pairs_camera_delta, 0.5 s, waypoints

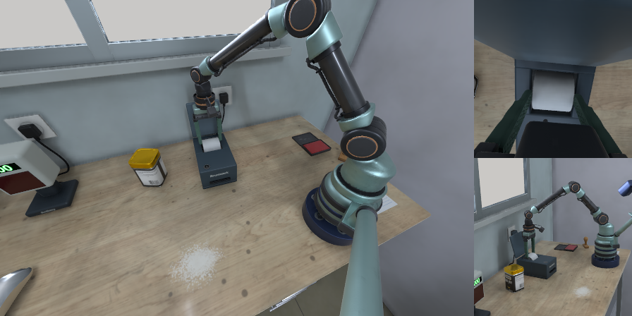R -103 -74 656, 1 73 68, 96 -20 21, 65. Camera 511, 0 -73 -69

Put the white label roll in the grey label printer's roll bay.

position x=+0 y=+4 z=+4 rotation rx=+0.0 ry=+0.1 rz=+0.3 grip=-10
